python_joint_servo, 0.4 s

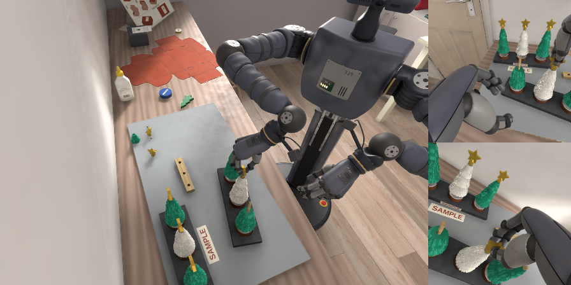R joints 99 13 -97 90 63 -102 114, 585 -48 234, 5 -3 -100, 76 -65 6, 2, tips 15 35 124, 25 52 125, 5 53 125, -10 43 56, -22 42 51. L joints 66 59 -62 129 55 -64 85, 500 123 240, 7 -53 -85, -100 -8 -3, 43, tips 15 -18 124, 24 -75 125, 6 -76 125, -9 -40 66, -22 -39 59. Torso joints 765. Base. Camera 986 184 883, -49 -43 -75, -67 74 1
right.servo_j([1.735, 0.230, -1.697, 1.562, 1.093, -1.778, 1.983])
right.gripper.move(0.002)
right.move_thumb(0.015, 0.035, 0.124)
right.move_index(0.025, 0.052, 0.125)
right.move_middle(0.005, 0.053, 0.125)
right.move_ring(-0.010, 0.043, 0.056)
right.move_little(-0.022, 0.042, 0.051)
left.servo_j([1.146, 1.028, -1.083, 2.243, 0.955, -1.110, 1.485])
left.gripper.move(0.043)
left.move_thumb(0.015, -0.018, 0.124)
left.move_index(0.024, -0.075, 0.125)
left.move_middle(0.006, -0.076, 0.125)
left.move_ring(-0.009, -0.040, 0.066)
left.move_little(-0.022, -0.039, 0.059)
torso.move(0.765)
base.move(0.000, 0.000, 0.000)

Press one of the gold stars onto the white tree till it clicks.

right.servo_j([1.755, 0.230, -1.696, 1.561, 1.117, -1.786, 1.972])
right.gripper.move(0.001)
right.move_thumb(0.016, 0.051, 0.119)
right.move_index(0.023, 0.046, 0.122)
right.move_middle(0.005, 0.044, 0.120)
right.move_ring(-0.010, 0.044, 0.055)
left.servo_j([1.147, 1.028, -1.082, 2.243, 0.957, -1.111, 1.485])
left.move_index(0.023, -0.076, 0.125)
left.move_little(-0.021, -0.039, 0.058)
